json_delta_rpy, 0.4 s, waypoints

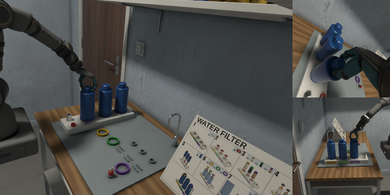R 452 93 222, -1 1 -100, 86 -51 -2, 34, tips 13 17 104, 20 63 105, 4 64 105. Base. Camera 66 -805 608, 61 69 -39, 78 -62 12

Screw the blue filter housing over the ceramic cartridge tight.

{"arm": {"position": {"x": 2.2, "y": -0.6, "z": -0.2}, "rotation": {"roll": -0.6, "pitch": -0.6, "yaw": -57.0}, "grip": 0.24, "thumb": {"thumb_x": 3.6, "thumb_y": 28.9, "thumb_z": -10.2}, "index": {"index_x": -1.3, "index_y": -16.1, "index_z": -4.0}, "middle": {"middle_x": 0.1, "middle_y": -16.3, "middle_z": -5.7}}, "base": {"forward": -0.2, "left": 0.1, "turn_left": 0.0}}
